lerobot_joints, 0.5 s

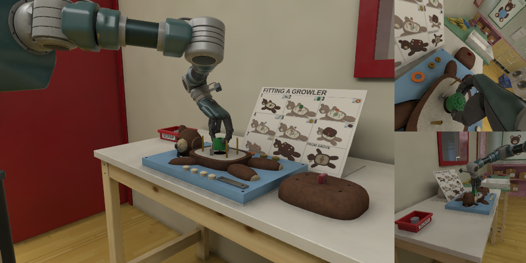R joints 79 55 -100 94 62 -104 148, 496 -359 78, -1 -1 -100, -28 -96 1, 37, tips 15 20 124, 24 71 125, 6 72 125, -10 42 56, -22 42 51. Torso joints 753. Base. Camera -390 -808 308, 84 51 -20, 51 -86 -2
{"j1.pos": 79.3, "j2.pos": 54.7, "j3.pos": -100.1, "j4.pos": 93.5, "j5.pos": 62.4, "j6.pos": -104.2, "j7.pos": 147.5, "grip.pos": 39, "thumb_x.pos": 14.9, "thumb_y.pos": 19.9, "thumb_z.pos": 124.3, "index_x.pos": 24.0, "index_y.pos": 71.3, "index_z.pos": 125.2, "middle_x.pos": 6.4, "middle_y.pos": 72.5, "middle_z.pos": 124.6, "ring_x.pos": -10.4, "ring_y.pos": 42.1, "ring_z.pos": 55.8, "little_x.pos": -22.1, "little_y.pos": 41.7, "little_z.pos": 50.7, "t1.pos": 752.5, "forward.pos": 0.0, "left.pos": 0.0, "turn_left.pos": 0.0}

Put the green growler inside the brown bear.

{"j1.pos": 77.5, "j2.pos": 54.0, "j3.pos": -99.9, "j4.pos": 91.4, "j5.pos": 62.7, "j6.pos": -102.2, "j7.pos": 146.4, "grip.pos": 23, "thumb_x.pos": 15.9, "thumb_y.pos": 34.0, "thumb_z.pos": 121.8, "index_x.pos": 22.9, "index_y.pos": 62.7, "index_z.pos": 123.3, "middle_x.pos": 6.3, "middle_y.pos": 65.8, "middle_z.pos": 122.7, "ring_x.pos": -10.6, "ring_y.pos": 42.3, "ring_z.pos": 55.7, "little_x.pos": -21.8, "little_y.pos": 41.6, "little_z.pos": 50.6, "t1.pos": 752.5, "forward.pos": 0.3, "left.pos": 0.1, "turn_left.pos": 0.0}
